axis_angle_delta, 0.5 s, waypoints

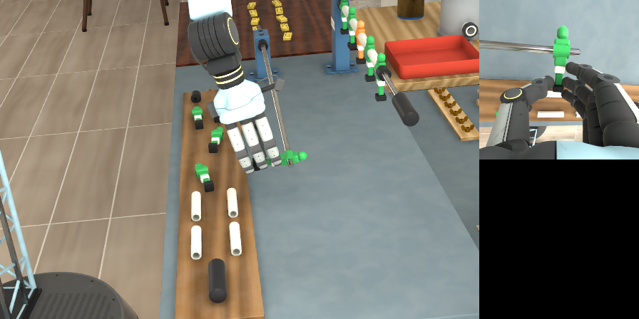R 718 -204 123, 27 -4 -96, 15 -98 8, 13, tips 0 -21 175, 30 20 179, 0 15 179, -30 16 178. Camera 852 -1588 873, -11 87 -48, 99 8 -8

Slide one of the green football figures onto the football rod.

position: -4.5 2.1 -3.0; rotation: 0.12 0.60 0.79 0.2; gripper: 3.8; thumb: 0.0 -1.1 0.1; index: 0.0 0.8 -0.1; middle: 0.0 1.4 -0.2; ring: 0.0 1.2 0.0
